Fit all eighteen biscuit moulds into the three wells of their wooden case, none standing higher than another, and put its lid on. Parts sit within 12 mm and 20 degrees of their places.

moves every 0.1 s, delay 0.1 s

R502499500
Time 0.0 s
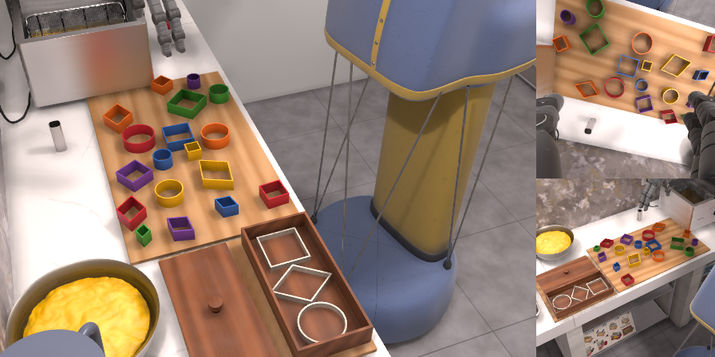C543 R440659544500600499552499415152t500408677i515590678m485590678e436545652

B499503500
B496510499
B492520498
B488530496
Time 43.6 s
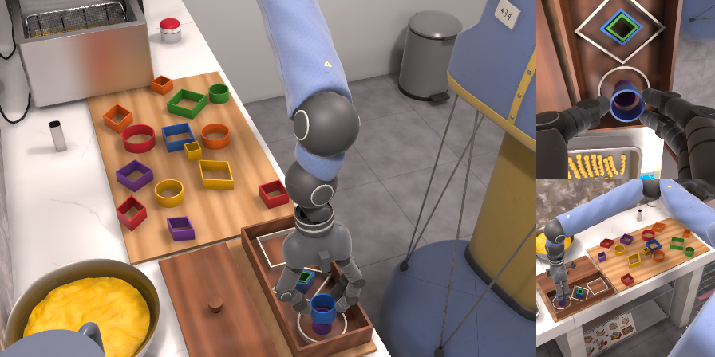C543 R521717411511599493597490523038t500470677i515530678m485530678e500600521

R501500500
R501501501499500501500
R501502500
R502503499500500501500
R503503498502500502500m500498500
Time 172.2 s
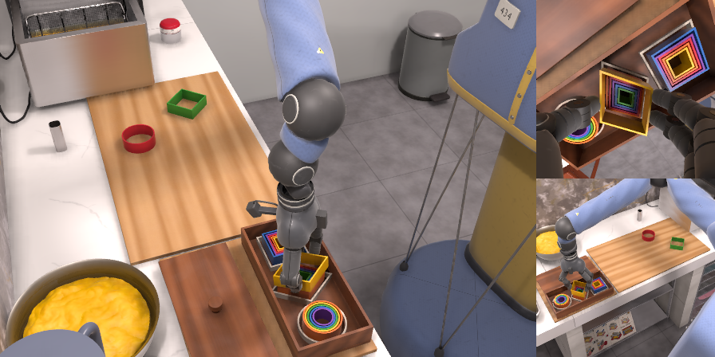C543 R514719432509599506528492596062t500457676i515541678m485541678e499589527

R505507501498500506500
R502508500497500508500
R502506499
hold
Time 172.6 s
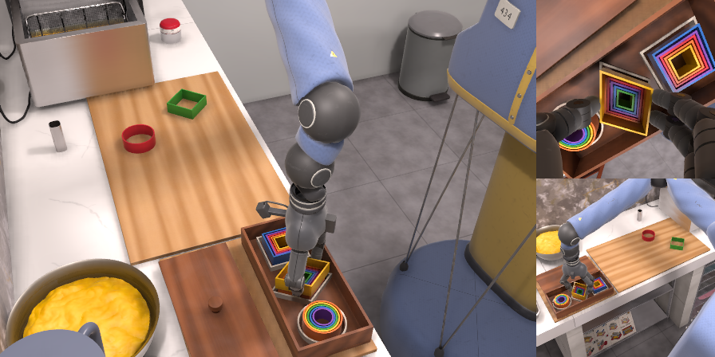C543 R515722432499600503529497596062t500457676i515541678m485541678e499589527

hold
hold
R501500500
R500501500
R500502500
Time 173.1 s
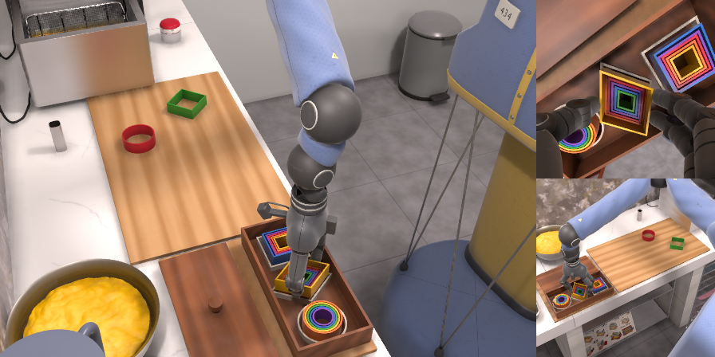C543 R514723432499600503529497596062t500457676i515541678m485541678e499590527

R501503500
R502505500
R502506500
R501505499
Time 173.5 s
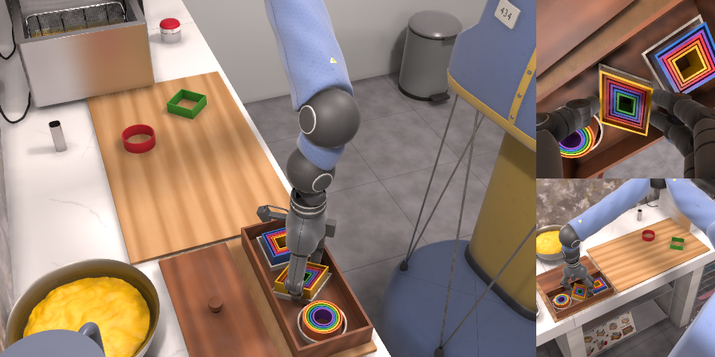C543 R515725432499600503529497596062t500457676i515541678m485541678e499591527

R501503499
hold
hold
hold
Rt500503500
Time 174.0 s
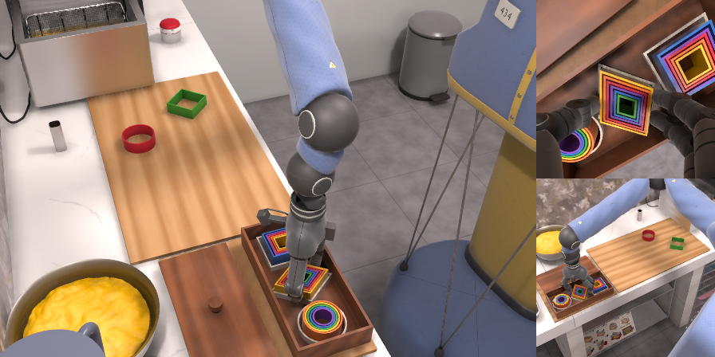C543 R514726432499600503529497596066t500455677i515543678m485543678e499592526

Rt500501500i500499500m500499500
Rt500499500i500501500m500501500
Rt500498500i500502500m500502500
Rt500497500i500504500m500504500
Rt500497500
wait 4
R501494500t500492500i500508500m500508500
R501487501
R497479505t500493500
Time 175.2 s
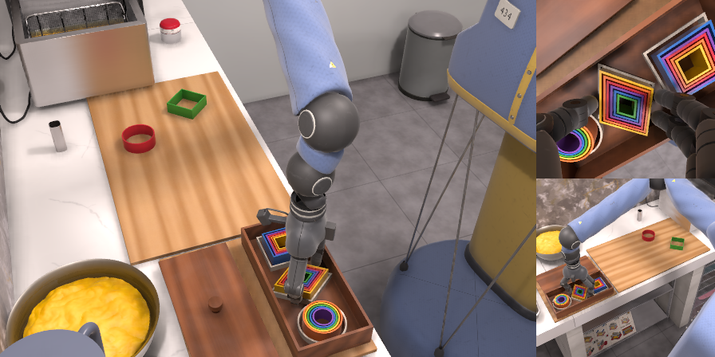C543 R514726432499600503529497596073t500451677i515547678m485547678e499592526

R491475512500501500500
R480481524e491488527
R471490535500502500500i500501500e487491535
R466496540500502499500e485495540
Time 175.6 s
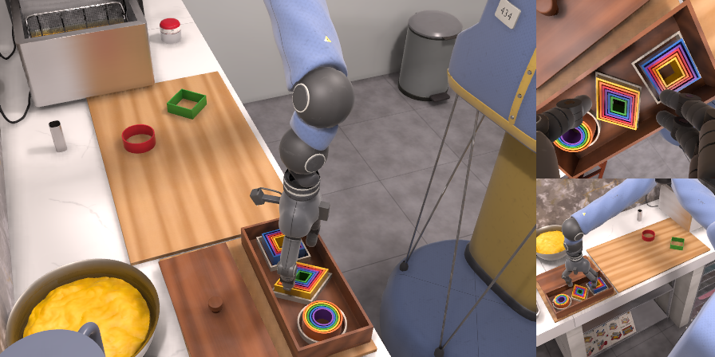C543 R510717438499600503530498595086t500445677i515553678m485553678e497586534

R466498541500503499500
R467499540
R467498540500502500500
R467498540500502500500
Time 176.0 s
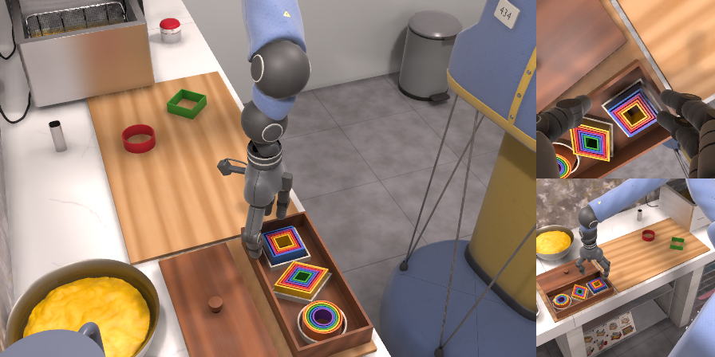C543 R495717455500600502533498594086t500445677i515553678m485553678e491584552

R466498541501502501500e492499537
R466499541501502501500e494498535
R467499540500503500500e494500536
R467499541
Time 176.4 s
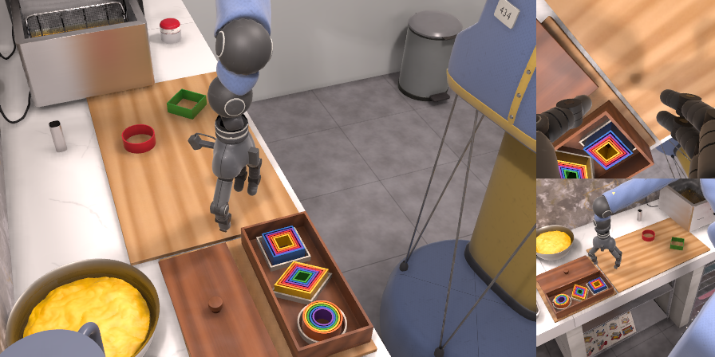C543 R479717475500600502536498593086t500445677i515553678m485553678e487583573

R466498541500502500500
R466498540501502500500
R466498540501502501500e496510535
R467499539500502501500e495517537
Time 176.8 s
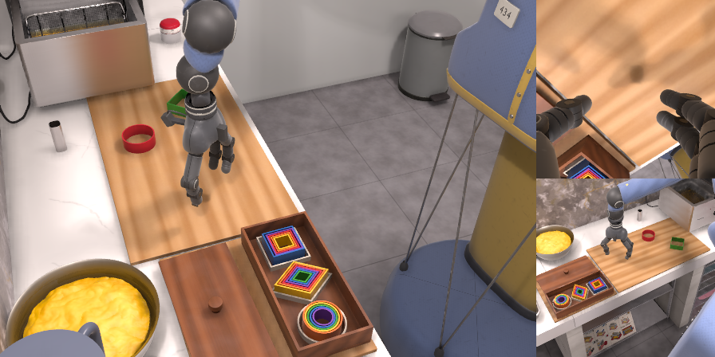C543 R464716492501600502539498592086t500445677i515553678m485553678e485584589

R467499541500503500500
R467498541
R467498540500502500500
R467499539500502501500
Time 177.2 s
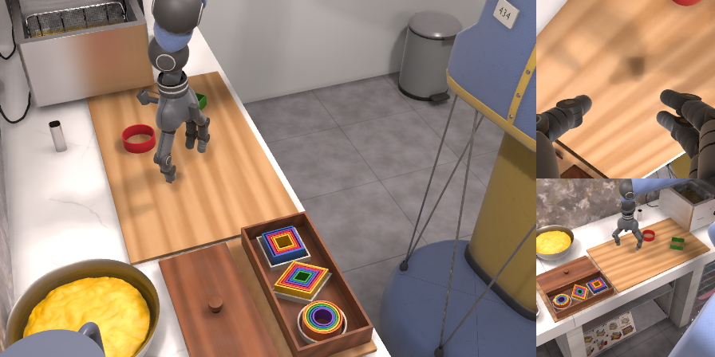C543 R451717508501600501542498591086t500445677i515553678m485553678e485588601

R466499540501502501500
R467498540501502501500e502502519
R467498540500503500500e502502518
R468500538e500512520
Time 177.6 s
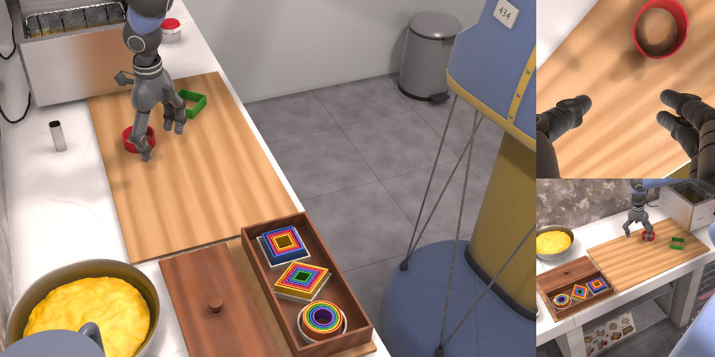C543 R436717525501600502545498589086t500445677i515553678m485553678e486589612

R471503535500502501500e498521520
R477507528e497520512
R484508520501501501500
R492508512501501500500
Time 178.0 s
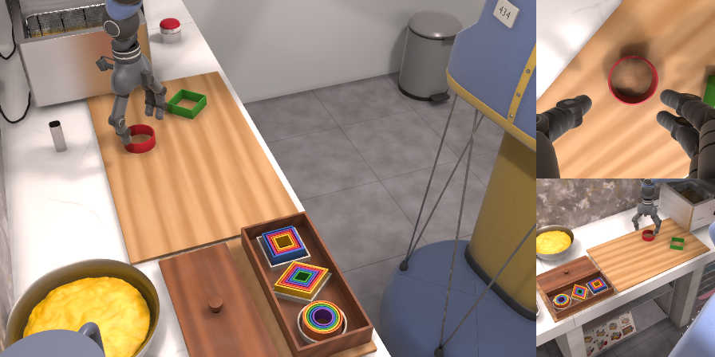C543 R423718540501600501547499588086t500445677i515553678m485553678e486594621

R497506505
R500503501
hold
hold
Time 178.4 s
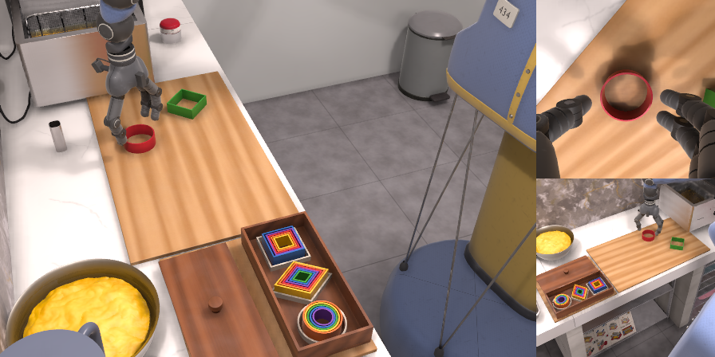C543 R420722544501600502548498588086t500445677i515553678m485553678e486597621

R502506500t500504500i500496500m500496500
R502513500t500505500i500495500m500495500
R501515500t500505500i500495500
R501511499t500505500i500495500m500495500
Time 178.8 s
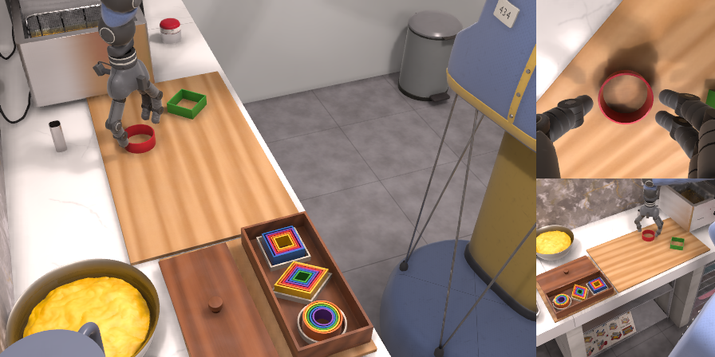C543 R421725544501600502548498588081t500448677i515551678m485550678e485598621

Rt500505500i500495500m500495500
R502500500t500505500i500495500m500495500
Rt500501500i500499500m500500499
Rt500503500i500498500m500498500
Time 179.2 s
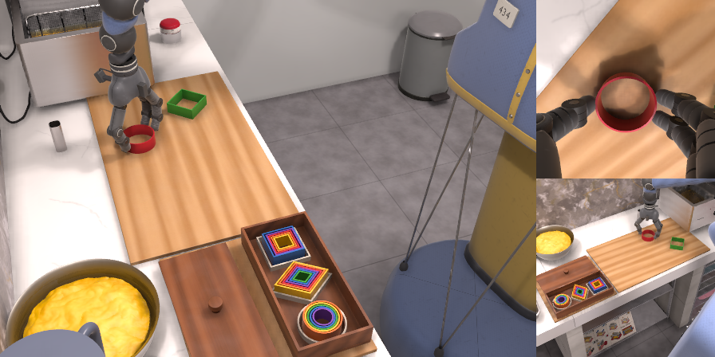C543 R420728544501600502548498588072t500452677i515547678m485546678e485600620

Rt500504499i500497499
Rm500497500
Rt500505500m500496500
Rt500504500i500496500
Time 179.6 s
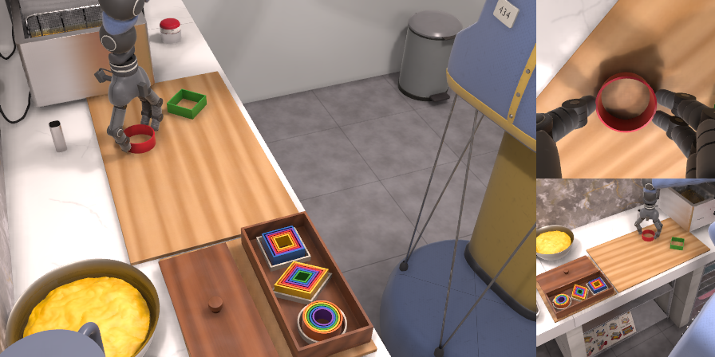C543 R420728544501600502548498588072t500452676i515547678m485546678e485600620

hold
R501493499
R502486499
R504475497
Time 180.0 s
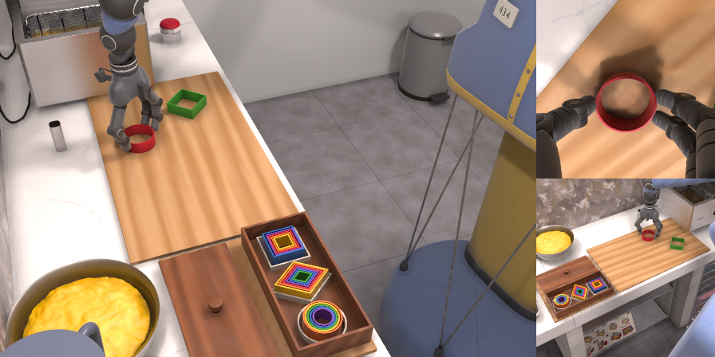C543 R420727544501600502548498588071t500452677i515546678m485545678e485599621

R507468492
R516468479e502486492
R526476467e500488485
R531486459500500499500e498493480
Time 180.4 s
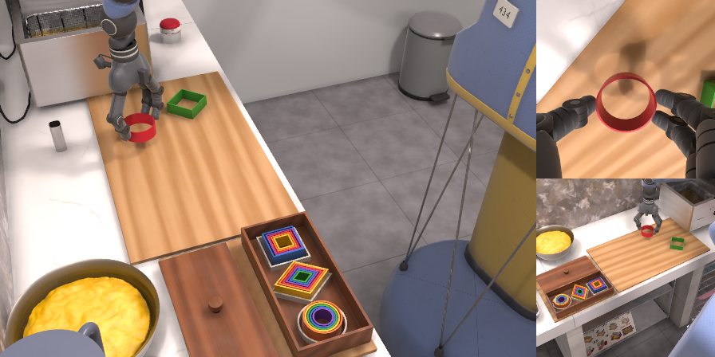C543 R424717540501600501548499588071t500452677i515546678m485545678e486594621

R533494457e496499478
R534498457499500499500e495503477
R534498457499500499500e496501476
R535499457499500499500
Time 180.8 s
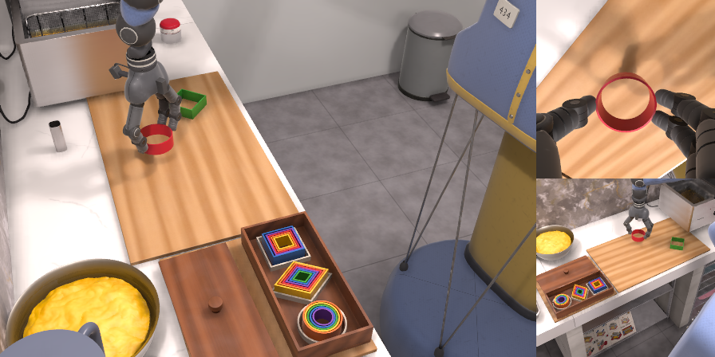C543 R437713522502600501548499588071t500452677i515546678m485545678e485592612

R534498457499500499500
R534499457
R534498456499500499500
R534499457e498502469
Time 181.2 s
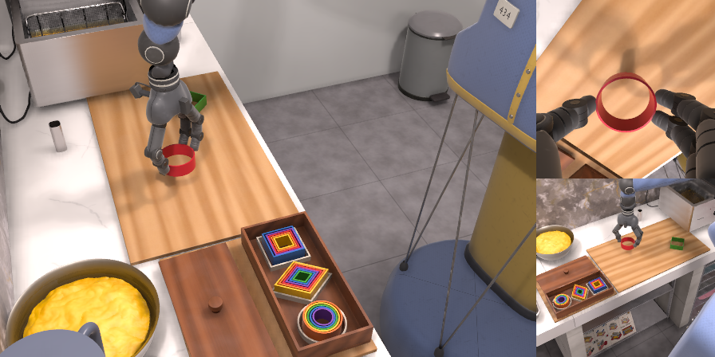C543 R453713501503600500548499588071t500452677i515546678m485545678e483592597

R534498458499500499500e499501468
R534498457499500499500e499504467
R534499457e500505466
R534499457499500499500e501504465
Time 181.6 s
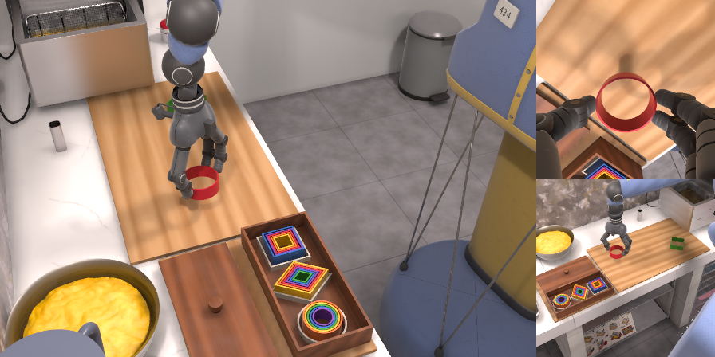C543 R465713485504600499548499588071t500452677i515546678m485545678e483592587

R534499457
R534498456499500499500
R534499457
R534498457
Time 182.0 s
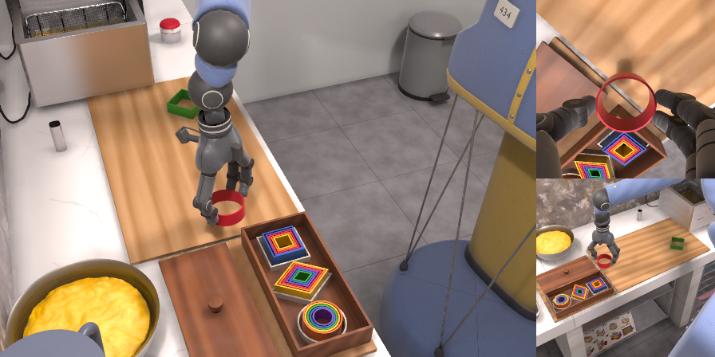C543 R479713467505600499548499587071t500452677i515546678m485545678e484593571

R534498457499500499500e507504462
R535499457e509504461
R534499457e510505461
R534499457499500500500e511506461
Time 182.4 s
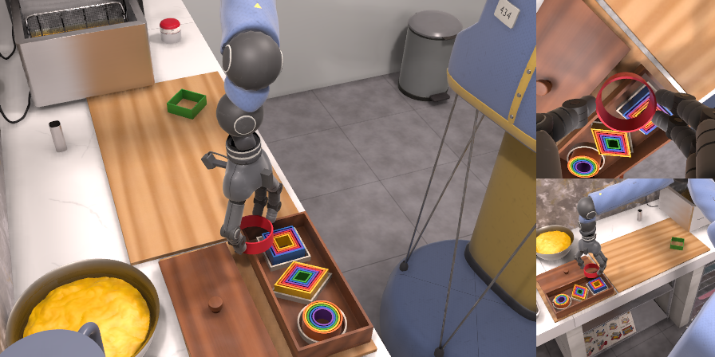C543 R493713448506600498548499587071t500452677i515546678m485545678e487594554

R534498457
R534499457499500499500
R534499457
R532500460499499499500
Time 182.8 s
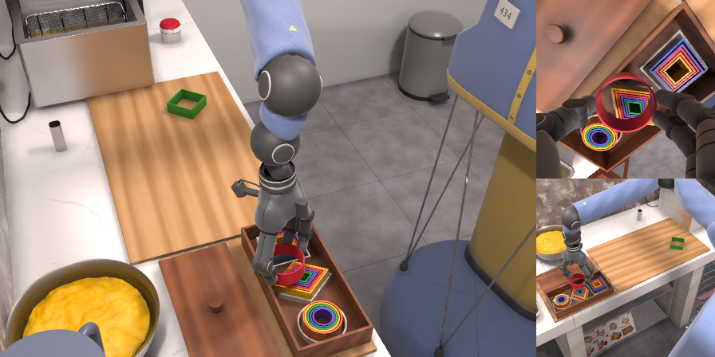C543 R507713430507600497548499587071t500452677i515546678m485545678e493596536

R530500462
R525502469498500500500
R520505476
R511507487e506507487
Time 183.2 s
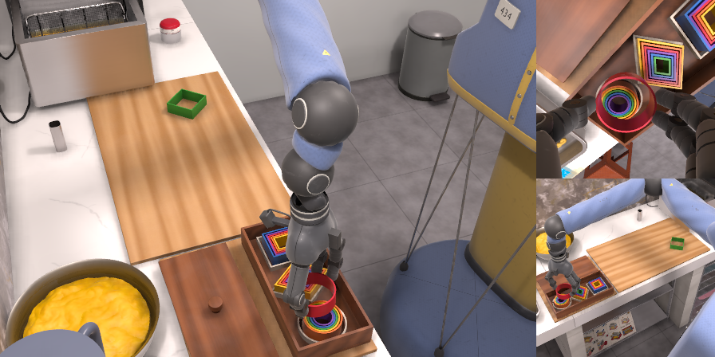C543 R520714413508600496548500588071t500452677i515546678m485545678e500600520

R505507495e503505493
R501504500
hold
hold
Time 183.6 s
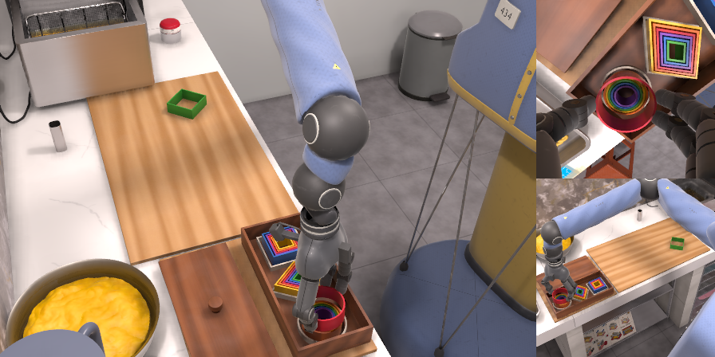C543 R521717410508600495548500588071t500452677i515546678m485545678e501600518

hold
R502500500499500500500
R502502501498500499500
R501503500
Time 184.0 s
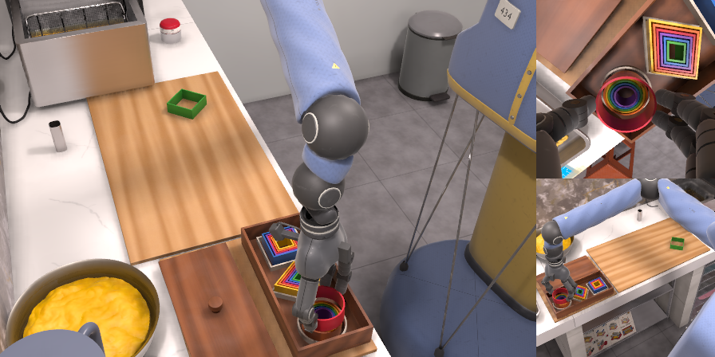C543 R522717410508600494548501588071t500452677i515546678m485545678e500601520

R501503499500500500500
R503503498502500502500
R504504497503500503500
R504507497504500504500
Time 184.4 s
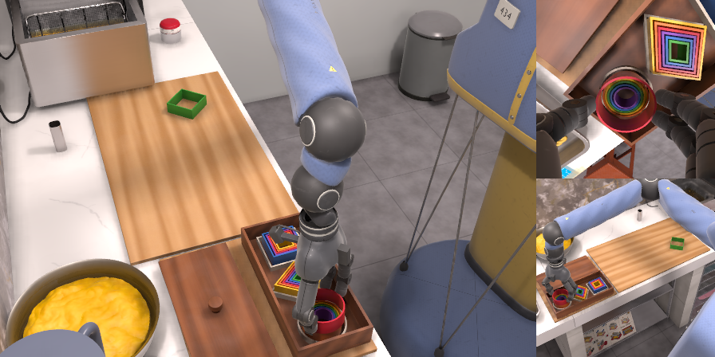C543 R522719410508600495548501588071t500452677i515546678m485545678e501602518

R503508498505500505500
R502505499504500504500
R501501499
hold
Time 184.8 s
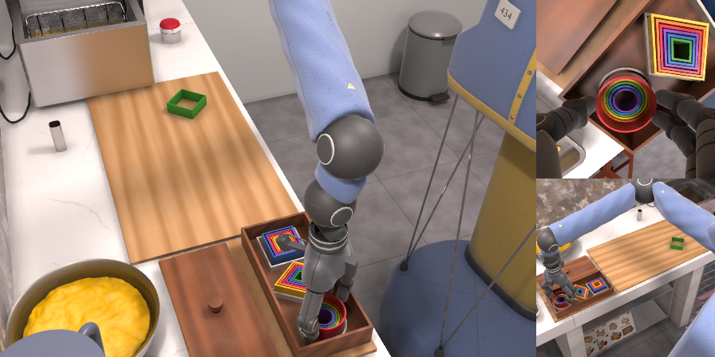C543 R523722410503600501548498588071t500452677i515546678m485545678e505602512

hold
R502500501
hold
R501502500
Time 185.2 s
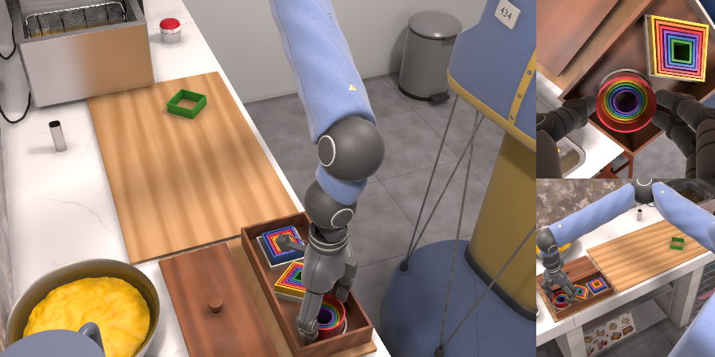C543 R522722410502600501548498588071t500452677i515546678m485545678e505602511

R501503500
R501505500
R501506500
R501505500
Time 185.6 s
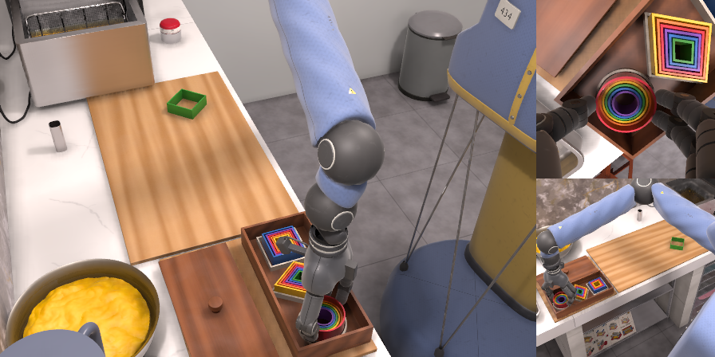C543 R522725410502600501548498588071t500452677i515546678m485545678e505603511

R502503500
hold
hold
R501499499
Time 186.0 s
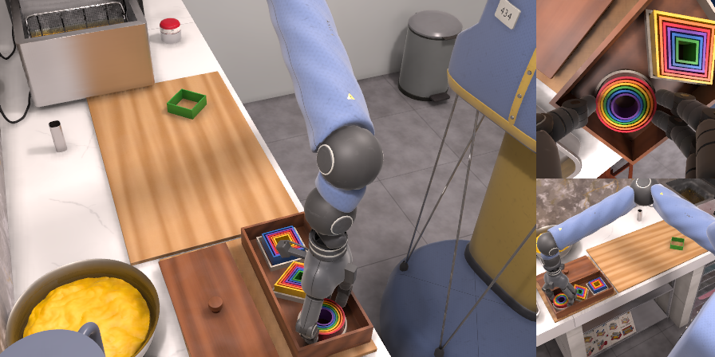C543 R522726410502600501548498588071t500452677i515546678m485545678e505604511

hold
Rt500503500i500498500m500498500
Rt500501500i500499500m500499500
Rt500499500i500501500m500501500
Rt500498500i500502500m500502500
Rt500497500i500504500m500504500
Rt500497500
Rm500503500
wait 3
R501493500t500497500i500504500m500504500
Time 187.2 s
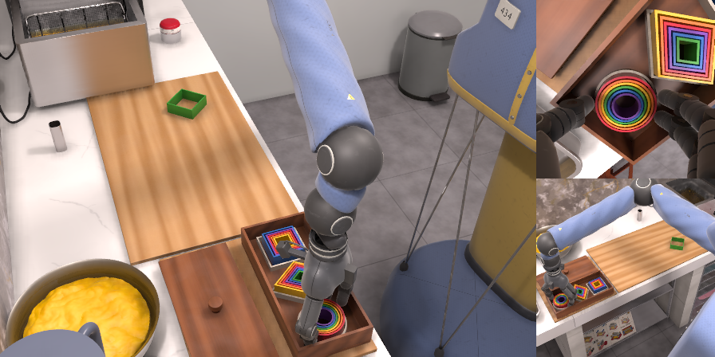C543 R522726410502600501548498588080t500448677i515550678m485550679e505604511

R500487501
R498479508t500497500i500503500
R494476517
R486481532
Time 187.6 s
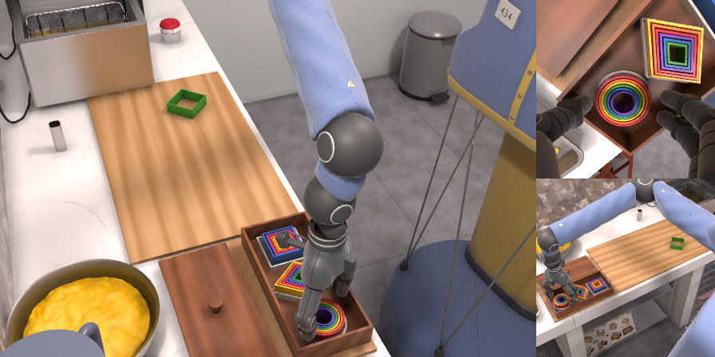C543 R521719413502600501548498588086t500445677i515554678m485553679e503599515

R481491544e479490540
R477496551500499500500
R478498551
R479499550501499499500
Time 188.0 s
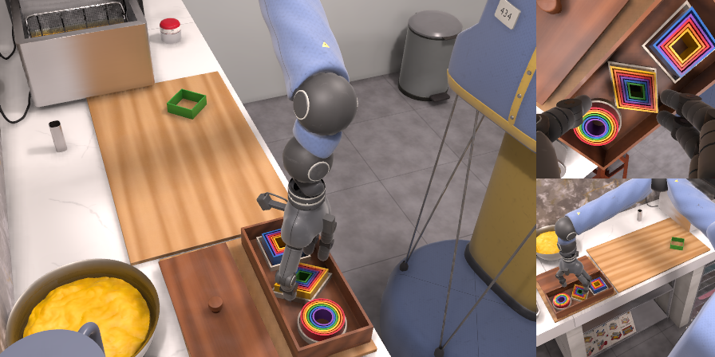C543 R513717431502600500547499588087t500445677i515554678m485553678e496596529

R479499550
R478499550
R478498550e487496546
R478498550501499500500e489495546
